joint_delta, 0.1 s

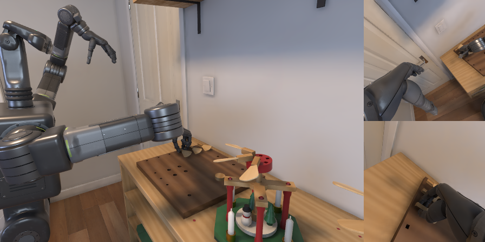R joints 101 12 -101 85 61 -71 80, 577 20 38, 0 0 -100, 100 1 0, 10, tips 16 33 125, 24 57 126, 6 59 126, -10 40 66, -22 39 60. L joints 153 57 -81 95 105 -115 42, 331 306 452, 0 0 -100, -100 0 0, 96, tips 15 12 123, 21 -106 124, 4 -106 125, -13 -107 122, -28 -104 102. Torso joints 247. Base. Camera 113 -785 437, 49 83 -27, 86 -52 -4

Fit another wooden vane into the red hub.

R500499500500501499500490t499500500i500499499m500495500r500500499l500500500 B500500500
